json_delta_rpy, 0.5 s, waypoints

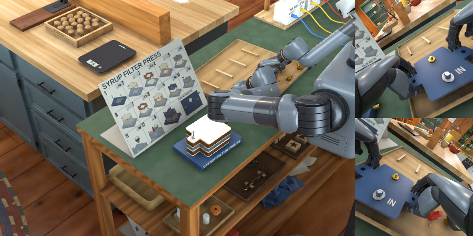R 497 -342 31, 1 14 -99, 100 -5 0, 27, tips 16 25 123, 25 68 124, 6 68 124, -13 40 60. L 506 -184 32, -1 -14 -99, -100 7 0, 27, tips 16 -25 123, 26 -69 124, 6 -69 124, -13 -40 61. Base. Camera -220 1238 1294, 46 -61 -65, -81 -58 -3

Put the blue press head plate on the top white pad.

{"right": {"position": {"x": 6.6, "y": 10.0, "z": 44.2}, "rotation": {"roll": 0.1, "pitch": 0.0, "yaw": -0.3}, "grip": 0.13, "thumb": {"thumb_x": 5.3, "thumb_y": 39.9, "thumb_z": -17.7}, "index": {"index_x": -2.0, "index_y": -22.0, "index_z": -7.8}, "middle": {"middle_x": 0.0, "middle_y": -21.4, "middle_z": -9.2}, "ring": {"ring_x": 0.0, "ring_y": 1.0, "ring_z": -2.4}}, "left": {"position": {"x": 7.5, "y": 11.1, "z": 44.1}, "rotation": {"roll": 0.0, "pitch": 0.2, "yaw": -0.5}, "grip": 0.13, "thumb": {"thumb_x": 5.5, "thumb_y": -40.4, "thumb_z": -17.8}, "index": {"index_x": -2.0, "index_y": 20.4, "index_z": -7.0}, "middle": {"middle_x": 0.0, "middle_y": 20.4, "middle_z": -9.0}, "ring": {"ring_x": -0.1, "ring_y": -1.4, "ring_z": -3.7}}}
